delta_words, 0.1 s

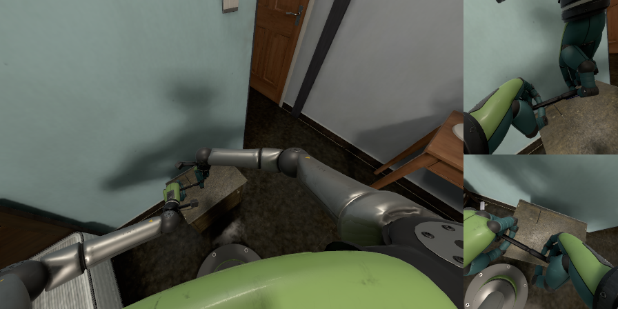R -156 719 330, 3 85 -52, -39 49 78, 14, tips 17 27 107, 18 67 108, 6 44 74, -10 40 66, -22 39 59. L -240 721 313, 8 89 45, 42 38 -82, 0, tips 18 -34 106, 19 -54 107, 7 -46 62, -10 -43 56, -22 -42 51. Camera 949, 0 81 59, 100 0 0

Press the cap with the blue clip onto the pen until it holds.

R right 1 down 4 near 2 open 1t500500500i499500500m500499499r500500499l501500500 L right 0 close 1t501494497i501505497m500500500r500500500l500500500
